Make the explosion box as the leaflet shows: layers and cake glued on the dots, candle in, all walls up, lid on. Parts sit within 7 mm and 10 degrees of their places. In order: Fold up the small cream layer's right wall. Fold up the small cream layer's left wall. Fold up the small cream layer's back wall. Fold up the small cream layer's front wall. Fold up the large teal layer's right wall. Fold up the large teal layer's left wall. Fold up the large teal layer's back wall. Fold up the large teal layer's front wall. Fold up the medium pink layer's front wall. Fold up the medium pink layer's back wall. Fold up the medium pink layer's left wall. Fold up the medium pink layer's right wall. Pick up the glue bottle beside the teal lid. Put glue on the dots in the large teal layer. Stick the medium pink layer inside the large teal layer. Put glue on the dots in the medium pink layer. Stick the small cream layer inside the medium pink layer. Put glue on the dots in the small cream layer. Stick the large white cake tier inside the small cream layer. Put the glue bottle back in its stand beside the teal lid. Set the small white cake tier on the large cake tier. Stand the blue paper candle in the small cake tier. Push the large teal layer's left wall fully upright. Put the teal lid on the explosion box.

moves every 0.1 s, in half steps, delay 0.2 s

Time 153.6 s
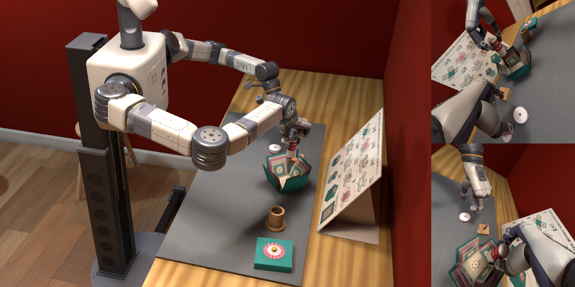C533 R569735604500600501570499571024t516526624i524565626m506566625r490543557l479541552e498687524 L562749653501600500450500586037t515490624i515417626m506457574r490460566l479461560e501708739

R501568502
R500554500
R500538500e497516503
R500530500t500508498e498508501
R500520500
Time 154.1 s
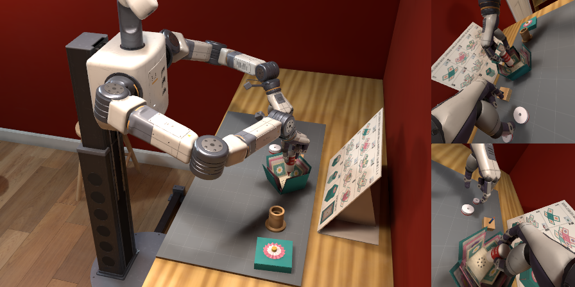C533 R569751604500600501570499571024t516526624i524565626m506566625r490543557l479541552e498695525 L562749653501600500450500586037t515490624i515417626m506457574r490460566l479461560e501708739

R500514500
hold
hold
R494500505
R486500512
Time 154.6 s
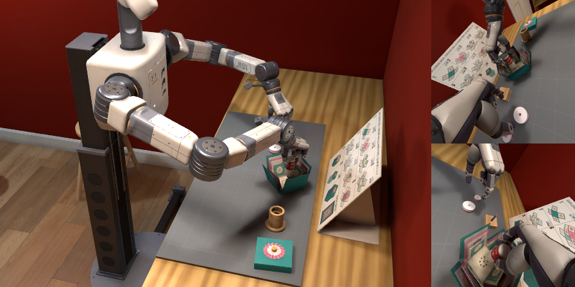C533 R569754604500600501570499571025t516526624i524565626m506566625r490543557l479541552e498696525 L562749653501600500450500586037t515490624i515417626m506457574r490460566l479461560e501709739

R481500509
R480500501
R481500493
R483500486
R491500481
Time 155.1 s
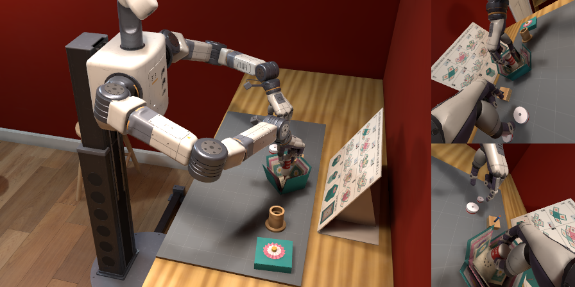C533 R565754605500600501570499571025t516526624i524565626m506566625r490543557l479541552e496696524 L562749653501600500450500586037t515490624i515417626m506457574r490460566l479461560e501709739

R500500479
R507498481
R512498484
R519498491
R521500500
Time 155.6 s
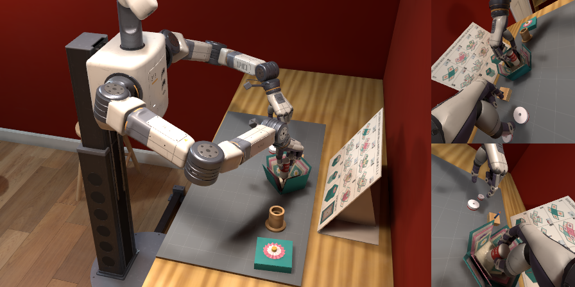C533 R565754600500600501570499571025t516526624i524565626m506566625r490543557l479541552e495696521 L562749653501600500450500586037t515490624i515417626m506457574r490460566l479461560e501709739

R521500509
R516500512
R507500515
R502498511
R492492509
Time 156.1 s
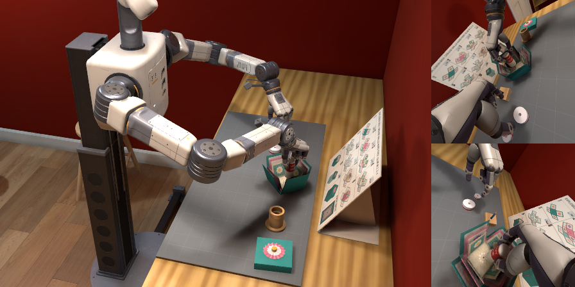C533 R570754602500600501570499571025t516526624i524565626m506566625r490543557l479541552e497696524 L562749653501600500450500586037t515490624i515417626m506457574r490460566l479461560e501709739

R485486505
R486494499
R490506498
R495512497
hold
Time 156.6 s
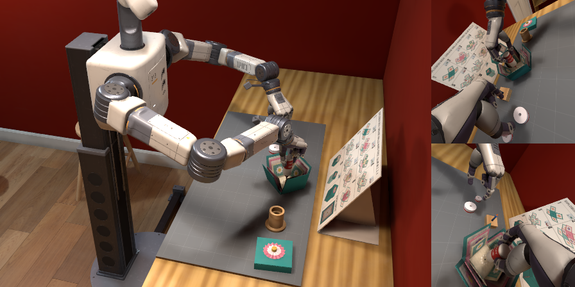C533 R567753603500600501570499571025t516526624i524565626m506566625r490543557l479541552e496696523 L562749653501600500450500586037t515490624i515417626m506457574r490460566l479461560e501709739

R500502500e502492499
R500498500e502490499
R500486500
R500472500
R500454500
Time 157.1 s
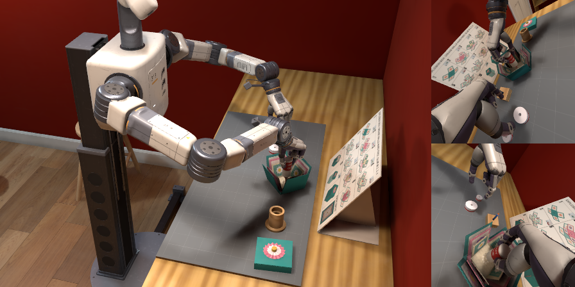C533 R567753603500600501570499571025t516526624i524565626m506566625r490543557l479541552e496695523 L562749653501600500450500586037t515490624i515417626m506457574r490460566l479461560e501708739

R500446500
R500462500
hold
hold
R500500500
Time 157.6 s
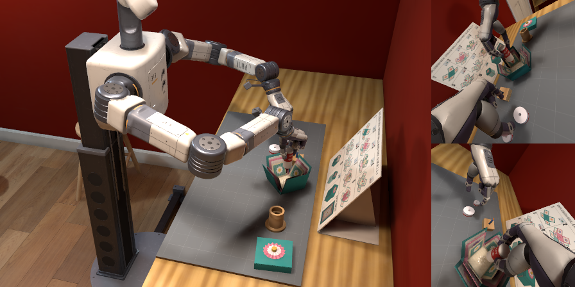C533 R567744603500600501570499571025t516526624i524565626m506566625r490543557l479541552e497691522 L562749653501600500450500586037t515490624i515417626m506457574r490460566l479461560e501709739

hold
R498482501 L500502500
R500454500 L500508500
R497442487 L500514500
R490452461 L500518500
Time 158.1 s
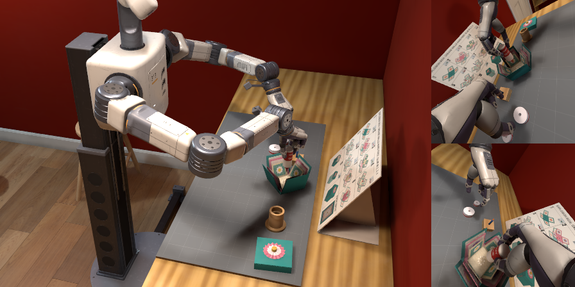C533 R567740603500600501570499571025t516526624i524565626m506566625r490543557l479541552e497689522 L562750653501600500450500586037t515490624i515417626m506457574r490460566l479461560e501709739

R484470432e467480449 L498518501
R477480409 L500520500
R473488396 L500520500
R471496393 L500520500
R472500395 L500518500
